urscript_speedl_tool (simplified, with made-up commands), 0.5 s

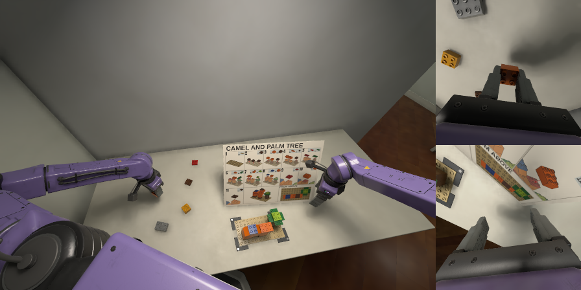R 408 653 291, 0 100 0, 58 0 82, 80. L -273 692 324, -1 100 0, -88 -1 48, 30. Base. Camera 1534, 0 76 65, 100 0 0

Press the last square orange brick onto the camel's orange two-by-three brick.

right: speedl(in_tool([0.000, 0.000, 0.000, 0.00, 0.00, 0.00]), a=5)
right: rq_move(38)
left: speedl(in_tool([-0.078, -0.223, -0.036, 0.00, 0.00, 0.43]), a=5)
left: rq_move(255)
set_base([0.000, 0.000, 0.000])
